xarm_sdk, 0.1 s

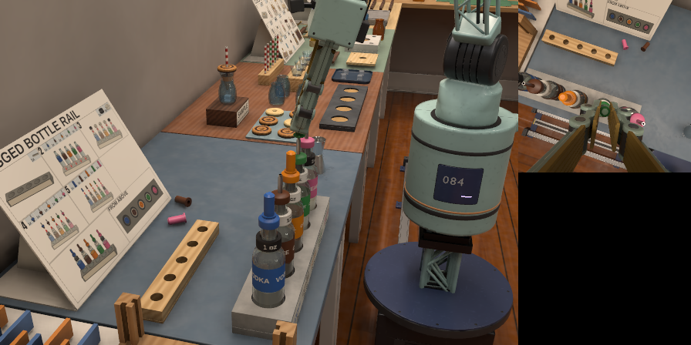R 702 -361 278, 5 -25 -97, -98 -19 0, 15. Base. Camera 1703 -175 665, -87 -23 -44, -26 97 0
arm.set_servo_cartesian([702.4, -360.8, 277.9, -179.9, -15.0, -79.0])
arm.set_gripper_position(72)
base.move(0.0, 0.0, 0.0)

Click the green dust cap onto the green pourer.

arm.set_servo_cartesian([702.4, -360.8, 271.9, -179.8, -15.0, -79.0])
arm.set_gripper_position(33)
base.move(-0.1, 0.0, 0.0)
